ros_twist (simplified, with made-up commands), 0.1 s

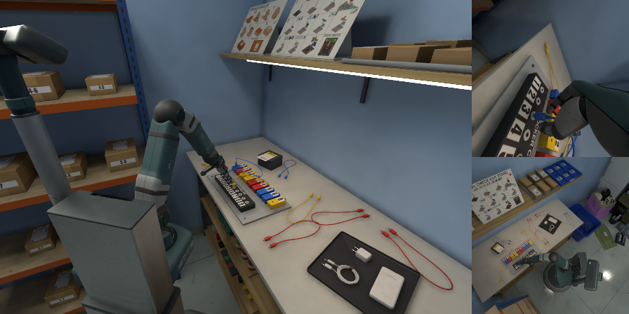R 605 -89 80, 22 -44 -87, 91 41 2, 11, tips 14 29 124, 15 66 125, 6 44 68. Base. Camera -438 -438 742, 86 25 -45, 26 -96 -3

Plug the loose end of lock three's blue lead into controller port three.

twist: {linear: {x: -0.002, y: 0.008, z: 0.005}, angular: {x: 0.00, y: 0.00, z: 0.00}}
gripper: {position: 0.009}
thumb: {thumb_x: 0.000, thumb_y: 0.000, thumb_z: 0.000}
index: {index_x: 0.000, index_y: 0.000, index_z: 0.000}
middle: {middle_x: 0.000, middle_y: 0.000, middle_z: 0.000}
cmd_vel: {linear: {x: 0.000, y: 0.000}, angular: {z: 0.00}}
